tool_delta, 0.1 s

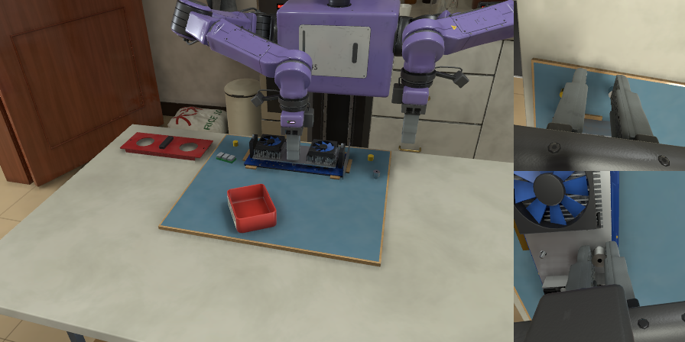R 63 559 940, 0 100 0, -17 0 -98, 15. L 321 495 892, 0 100 0, -29 0 -96, 27. Base. Camera 610, -3 54 84, 100 5 0

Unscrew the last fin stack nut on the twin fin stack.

R501500500501500418485 L500500500500500500500 B500500500
